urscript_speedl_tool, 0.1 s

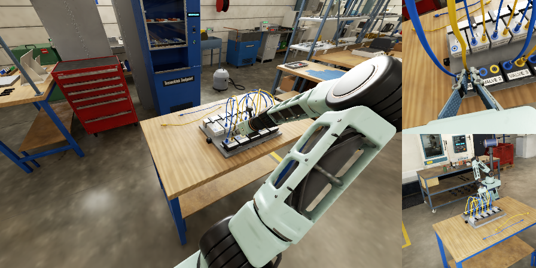R 186 547 652, -28 78 56, 89 0 46, 9. Base. Head -29 40. Camera 659, 0 64 77, 100 0 0

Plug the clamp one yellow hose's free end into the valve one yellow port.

speedl(in_tool([-0.012, -0.001, 0.014, 0.00, 0.00, 0.00]), a=5)
rq_move(255)
set_base([0.000, 0.000, 0.00])
set_head([0.00, 0.00])
